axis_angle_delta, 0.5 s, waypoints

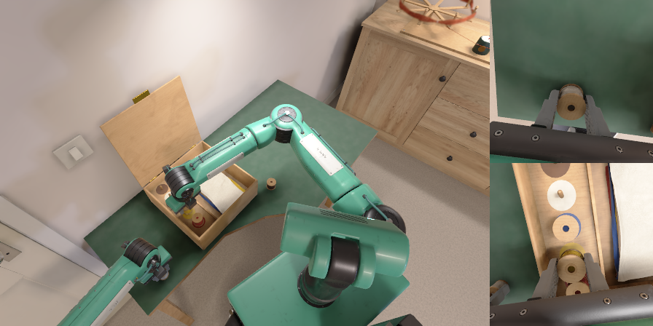R 525 117 122, 16 4 -99, 25 -97 0, 36. L 404 295 26, 1 0 -100, 25 -97 1, 36. Base. Camera 29 182 1019, 48 -31 -82, -57 -82 -2

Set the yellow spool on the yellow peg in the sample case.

right position: 0.0 0.0 -1.6; gripper: 3.1
left position: 0.0 0.0 0.0; rotation: 0.48 0.81 0.34 0.4; gripper: 3.1
base: 0.0 0.0 0.0
